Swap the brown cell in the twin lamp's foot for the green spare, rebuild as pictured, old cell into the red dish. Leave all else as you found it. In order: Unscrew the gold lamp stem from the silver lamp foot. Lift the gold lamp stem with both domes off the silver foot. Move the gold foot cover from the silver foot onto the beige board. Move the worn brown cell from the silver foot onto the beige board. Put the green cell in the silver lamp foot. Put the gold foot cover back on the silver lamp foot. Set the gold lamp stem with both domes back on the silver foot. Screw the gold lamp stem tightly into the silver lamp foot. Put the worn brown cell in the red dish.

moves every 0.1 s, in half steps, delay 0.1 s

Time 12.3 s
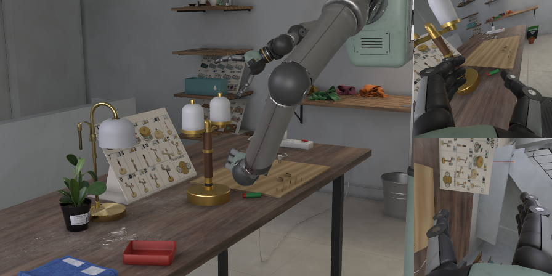C512 R520562818415550518451413510126t500425645i523574647m500574647r477574647e648513847 L529620714505511599595531491066t500543645i523459647m500459647r477459647e549544601

L510540508510472454500
L507524504507482471500
L504510501503492487500
L502504501
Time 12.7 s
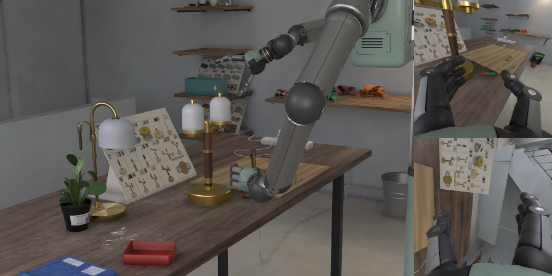C512 R520562819415550518451413510126t500425645i523574647m500574647r477574647e648513847 L531627715491505599600501509066t500543645i523459647m500459647r477459647e559556604

L500500500
hold
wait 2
L502496499
L504496499
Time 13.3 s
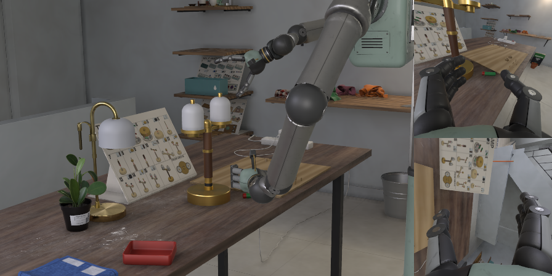C512 R520562819415550518451413510126t500425645i523574647m500574647r477574647e648513847 L531628715491505599600500509066t500543645i523459647m500459647r477459647e559557605

hold
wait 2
Rt500498499i500502499m500502499r500502499
Rt500491495i500509496m500509496r500509496
Rt500481488i500519489m500519489r500519489
